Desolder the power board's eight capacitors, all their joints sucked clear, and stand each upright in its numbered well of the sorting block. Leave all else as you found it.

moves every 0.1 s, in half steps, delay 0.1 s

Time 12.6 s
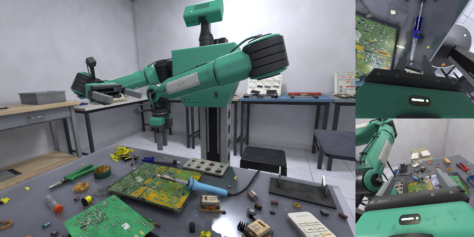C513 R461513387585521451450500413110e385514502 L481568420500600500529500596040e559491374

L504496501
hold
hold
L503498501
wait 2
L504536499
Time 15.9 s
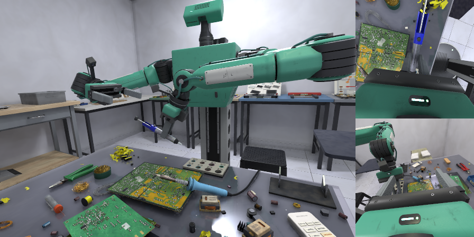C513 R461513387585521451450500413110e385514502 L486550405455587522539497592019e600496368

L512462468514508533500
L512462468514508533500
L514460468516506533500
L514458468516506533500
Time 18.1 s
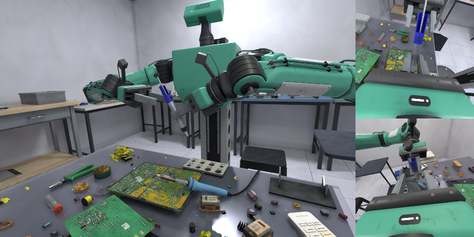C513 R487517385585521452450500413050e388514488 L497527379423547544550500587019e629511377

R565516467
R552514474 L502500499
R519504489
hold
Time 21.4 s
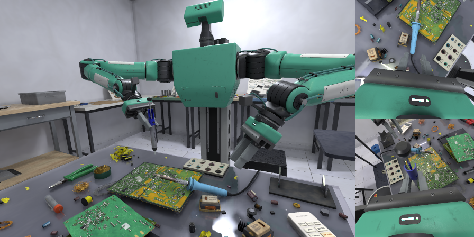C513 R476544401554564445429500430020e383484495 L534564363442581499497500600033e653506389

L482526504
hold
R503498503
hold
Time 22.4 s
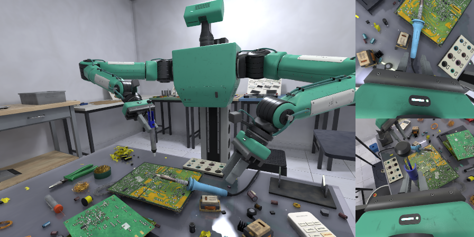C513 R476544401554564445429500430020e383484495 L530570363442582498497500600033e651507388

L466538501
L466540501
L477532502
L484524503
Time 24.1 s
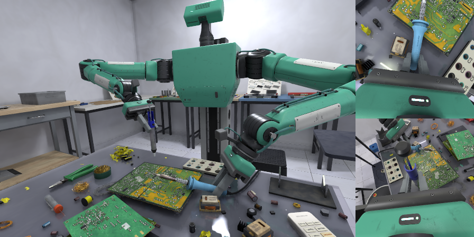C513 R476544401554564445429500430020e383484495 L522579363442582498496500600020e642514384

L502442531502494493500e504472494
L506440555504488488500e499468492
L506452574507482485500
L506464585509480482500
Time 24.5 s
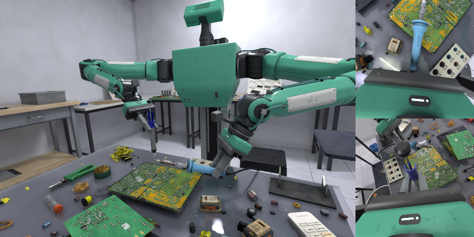C513 R476544401554564445429500430020e383484495 L523568374449586496487497599020e642508383

L507470588508480480500
L508472590508478480500
L509472592510478480500
L507474593510480480500
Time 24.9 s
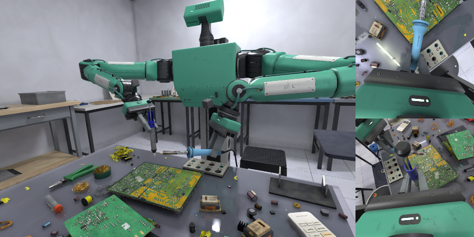C513 R476544401554564445429500430020e383484495 L524562393464593494470494595020e636507379

L505476594510478480500e431494471
L503476594509478478500e417490467
L498478594509478478500
R497504499 L492480592509478478500
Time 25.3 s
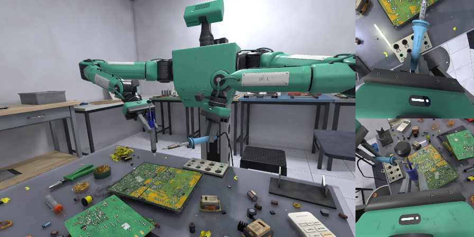C513 R476544401554564445429500430020e383484495 L525557413480598496454494588020e618506373

R492516490499500503500 L485484586509478478500
R492520488 L471492580512476479500
R496510495498500501500 L454500569512476479500
L441508561510478480500
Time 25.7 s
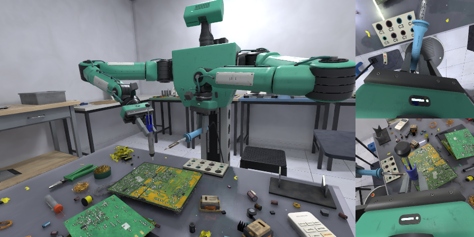C513 R474548399554564445429499430020e383486494 L518556430496600502438497578020e591509370

L430514549509480482500
L442514535506486487500
L474506515502494495500
hold
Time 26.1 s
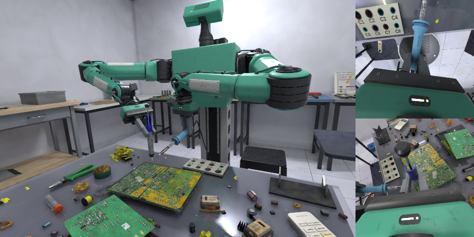C513 R474548399554564445429499430020e383486494 L506559437507600506430500571020e572512373

hold
hold
hold
hold
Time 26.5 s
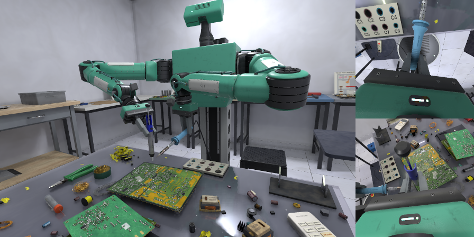C513 R474547399554564445429499430020e383486494 L507559437506600506430500571020e573512373

hold
L499458479
L496420457e516442486
L493406449
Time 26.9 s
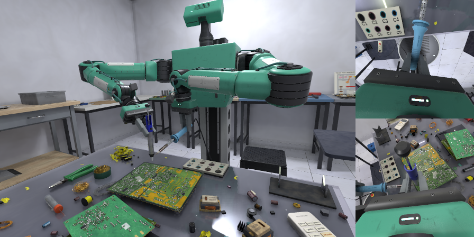C513 R474547399553564445429498430020e383486494 L506550432506600506430500571020e574506371

L493408449
L493406449e520412491
Re504494492 L493406449e521408493
L494406451e516424499
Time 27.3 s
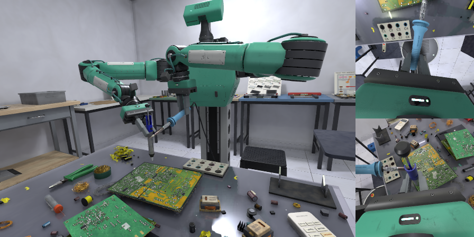C513 R474547399554564445429499430020e383485494 L504530421506600506430500571020e579488369

L492414452e518424502
L481436456e508438504
L469468460e489470506
L460488463
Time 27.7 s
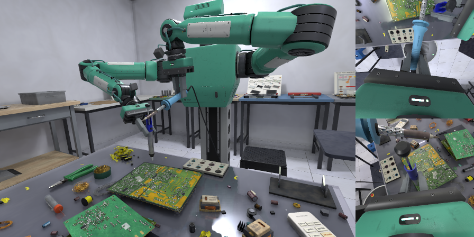C513 R474548399553564445429499430020e383485494 L500516411506600506430500571020e580476370

L456496464
L457498466
L457496466
L457496466
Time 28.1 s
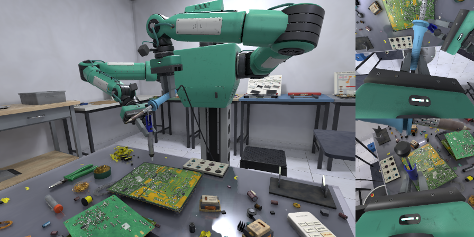C513 R474547399554564445429499430020e383485494 L490516403506600506430500571020e573476371

L457498468
L466498476
L476498487
L484498495
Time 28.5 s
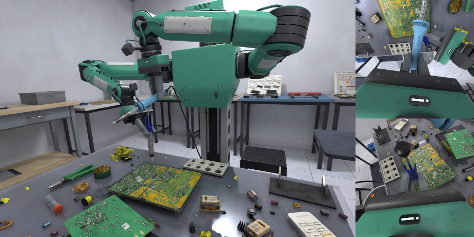C513 R474548399554564445429499430020e383485494 L481516397506600506430500571020e568477372

L487498500
L488498502
L490500501
L490500501
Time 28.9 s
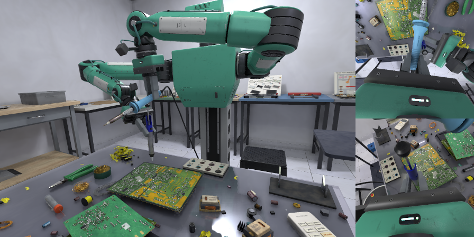C513 R474547399554564445429499430020e383485494 L478516397506600506430500571020e565477373

L490498501
L492500501
L494504502
L499506503
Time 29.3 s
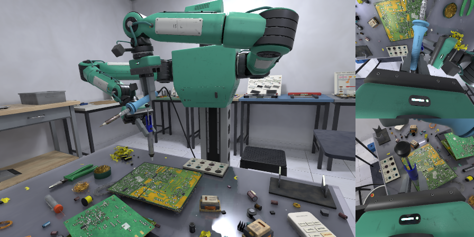C513 R474548399554564445429499430020e383485494 L476517397506600506430500571020e562477374

L501506502
L503508501
L503508501
L501508502
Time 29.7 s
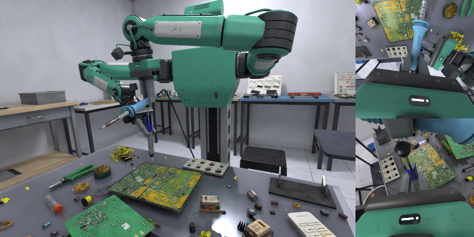C513 R474548399554564445429499430020e383485494 L475519397506600506430500571020e562478374

L501508504
L503508503
L503508501
L503510501
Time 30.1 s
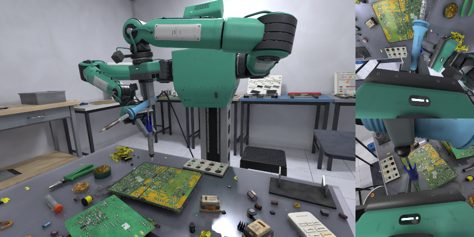C513 R474548399553564445429499430020e383485494 L475521398506600506430500571020e562479373

L503512501
L503514501
L503514501
L503514503e500500500
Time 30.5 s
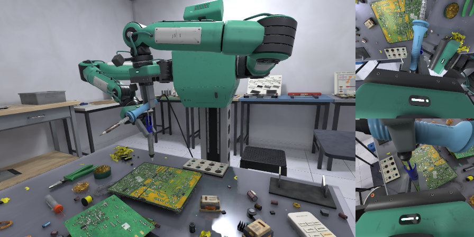C513 R474548399554564445429499430020e383485494 L475523397506600506430500571020e562481373

L503514503e500500500
L503514503e496510499
Re501502497 L503516501e494516500
L504516501e498508501
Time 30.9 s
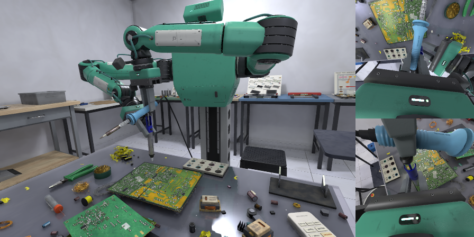C513 R474548399554564445429499430020e383485494 L475525397505600506430499571020e562481373

L503516503e500508500
L503512503e494512500
L503514503e494514500
L503518503e498508501
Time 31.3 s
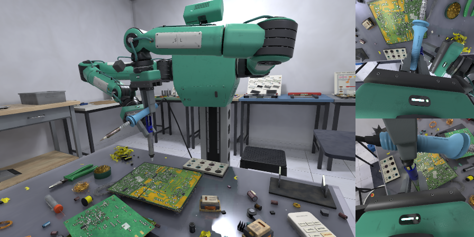C513 R474548399554564445429499430020e383485494 L475527397505600506430499571020e562482373

L503520501e498508501
L503516501e498510501
L503516503e496512499
R504490501
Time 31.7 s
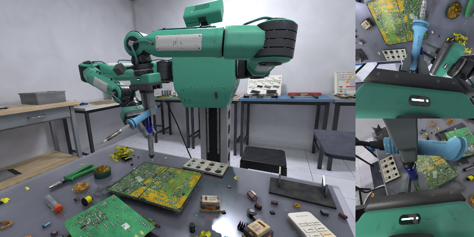C513 R474549399553564445429499430020e383485493 L475529397505600506430499571020e563483373

hold
L503514503
hold
hold
L503512503
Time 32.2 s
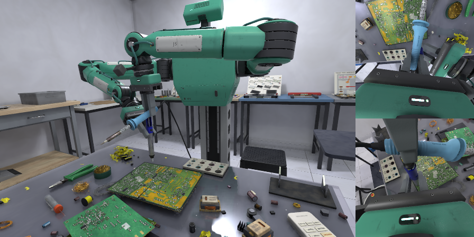C513 R474549399553564445429500430020e383485493 L475529397505600506430499571020e563483373

L503514503
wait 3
L504498501501500497500
L506484500
L515480499
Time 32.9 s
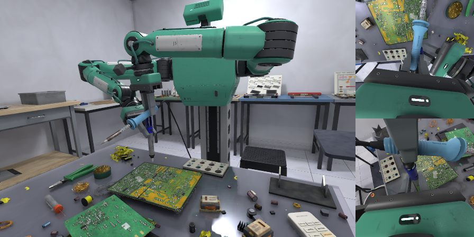C513 R475548399554564445429499430020e383485493 L475528397506600507430499571020e563482373

L525478498
L536480494
L547488496
R503502501 L555500511
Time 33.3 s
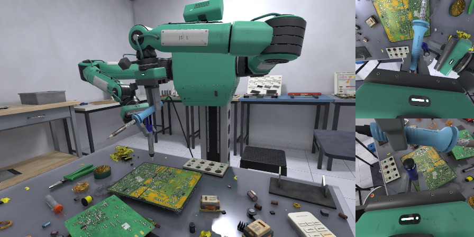C513 R474547399554564445429499430020e383485493 L483525396506600506430500571020e569481371

R503502501 L557510531
R503502503 L556520544
R503502503 L555526549e533514493
R504502501 L552540552e528520495
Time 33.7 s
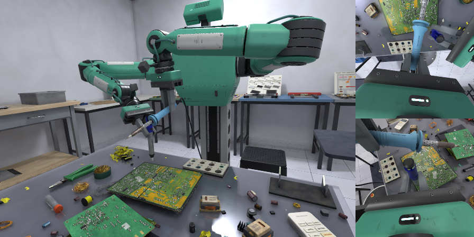C513 R474548399554564445429499430020e383485493 L494529405506600506430500571020e578484369

R504502501 L547552556e520530495
R503504501 L542562560e512534498
R502502499 L534564560e501538502
R503502501 L530568562e494544502
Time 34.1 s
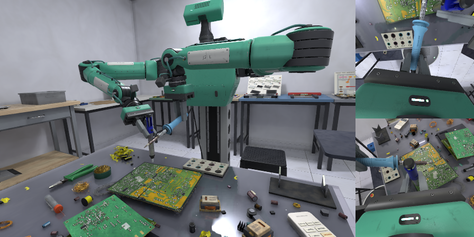C513 R475549399554564445429499430020e384485493 L503543417507600506430500571020e581491369

R503502501 L527568560
L519562555
L508548548
R503500501 L503542539
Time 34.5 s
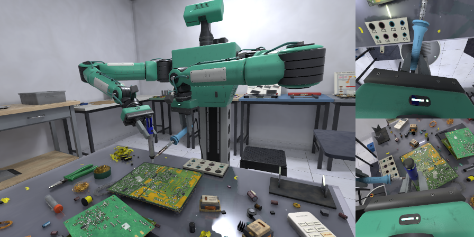C513 R475549399554564445429499430020e384486493 L507557429507600507430500571020e577500370

L496532527
R504500501 L494522515
L494512506
L498506505
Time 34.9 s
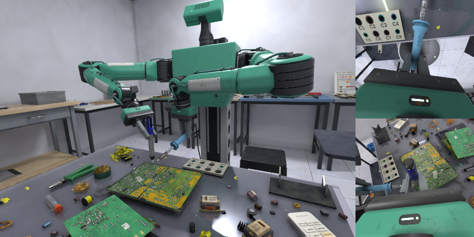C513 R475550398554564445429499430020e384487493 L505562433507600507430500571020e574504371

hold
hold
hold
hold
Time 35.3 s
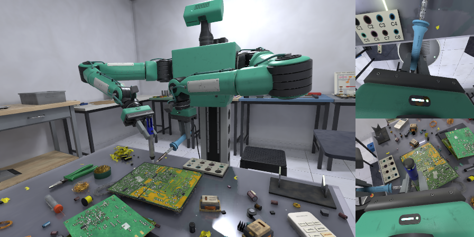C513 R475550398554564445429499430020e384487493 L505563433507600507430500571020e573504371

hold
L504498499
hold
hold
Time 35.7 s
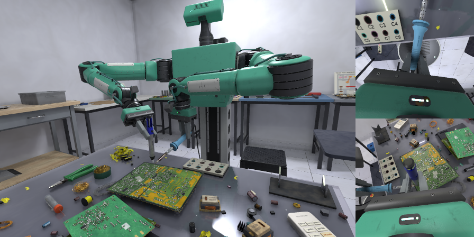C513 R475550398554564445429499430020e384487493 L505563433507600507430500571020e574504371

hold
L501500502
L499502503
L501504502
L503504503
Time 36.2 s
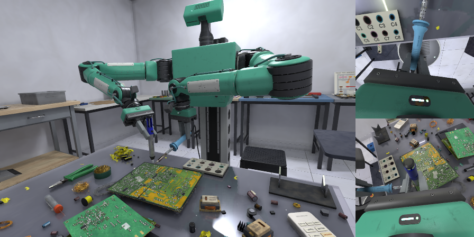C513 R475550398554564445429499430020e384487493 L505564433507600507430500571020e573505371

hold
hold
hold
L503498501501500497500
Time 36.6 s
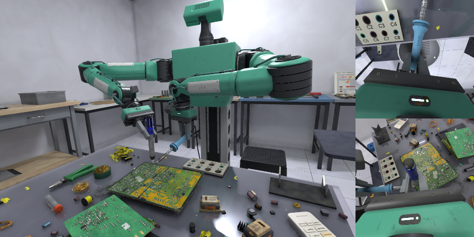C513 R475550398554564445429499430020e384487493 L505564433506600506430500571020e573505371

hold
hold
L503500501
hold
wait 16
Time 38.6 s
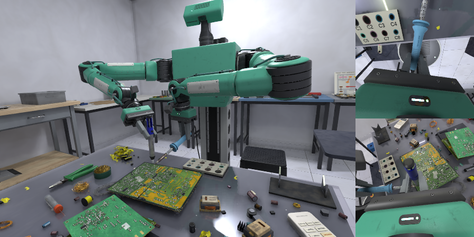C513 R475550398554564445429499430020e384487493 L505564433507600506430500571020e573505371

hold
hold
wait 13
L504494499
L514476485
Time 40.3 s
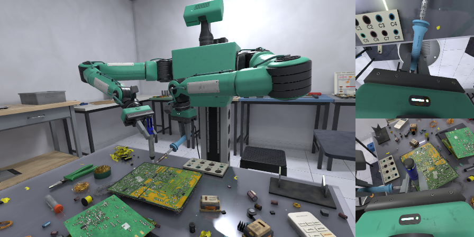C513 R475550398554564445429499430020e384487493 L505564433507600507430500571020e573505371

R503500503 L520456466
R507504508 L509446452
R510510509 L491444442
R507510508 L474446437
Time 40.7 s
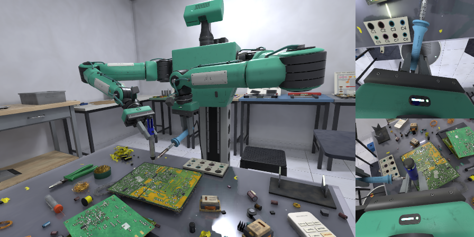C513 R476551400553564445429499430020e383488493 L506553423507599507430500571020e580498369

R506508504 L464448438
L460454446
R503502501 L460462457
L466478474
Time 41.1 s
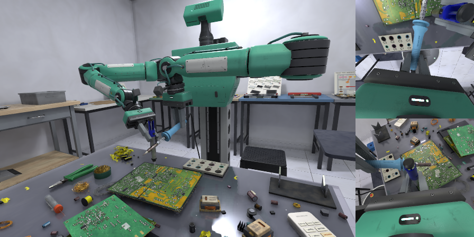C513 R476552400554564445429499430020e383489493 L498543411507599507430500571020e578492369

L472492486
L481498500
L486498509
L494498508
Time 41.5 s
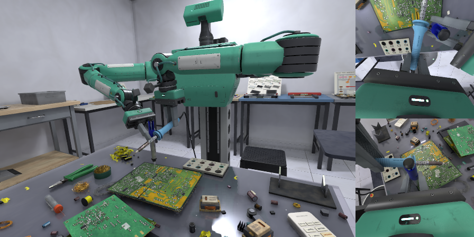C513 R476553400554564445429499430020e383489493 L492543410508599507430501571020e574492370

hold
L501498504
hold
hold
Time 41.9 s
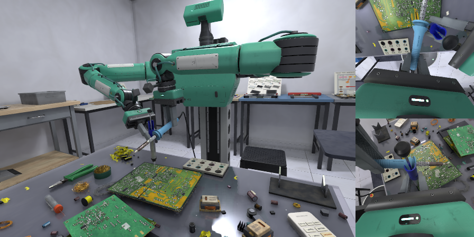C513 R476552400554564445429499430020e383489493 L492543410508600506429501571020e574492370

L501494502
R504496501 L501474491e506484498
R504494499 L501452478e510470499
R504490499 L491438469
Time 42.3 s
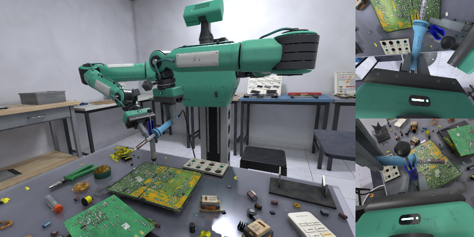C513 R476552400554564445429499430020e383489493 L492538408507600507430500571020e574488370

R501488497 L479432463
R497486497 L462428458
R494486496 L450428458
R497490499 L442446473
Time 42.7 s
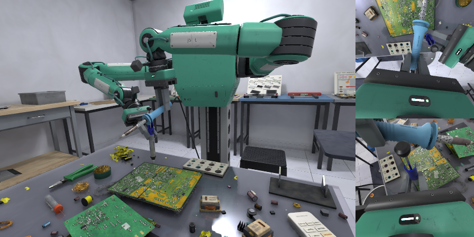C513 R475550399554564445429499430020e383487493 L484522399507599507430500571020e569480371

L445472494
R503498501 L465506504
L489534504
L501546504
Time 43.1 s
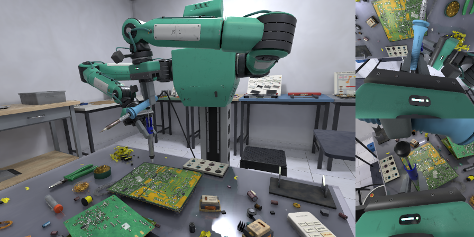C513 R474549399554564445429499430020e383486493 L475523398507599507430500571020e562480373

L505548502e499524498
L503548503e499524498
L503544503e500522500
L503530503
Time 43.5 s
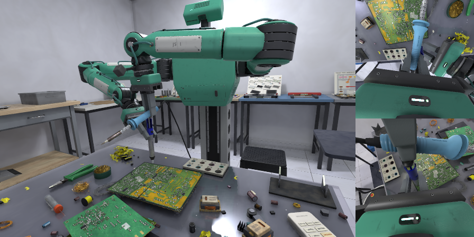C513 R475551399553564445429499430020e384487493 L475531398507600507430500571020e562484373

hold
hold
hold
hold
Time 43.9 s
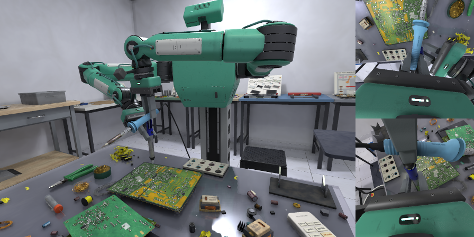C513 R475551399553565445429500430020e383487493 L475531398506600507430500571020e563484373

hold
hold
hold
hold
